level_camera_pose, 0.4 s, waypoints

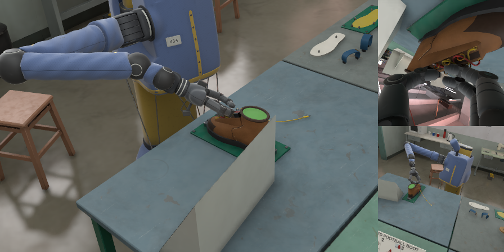R 61 986 1409, 85 52 -8, -9 30 95, 8, tips 0 -16 158, 15 15 160, -15 14 160. Base. Camera 1911, -5 59 80, 100 9 0
R515746602585552492491530595008t500500500i500500500m500500500 B500500500

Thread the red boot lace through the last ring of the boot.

Rt500499501i500499500
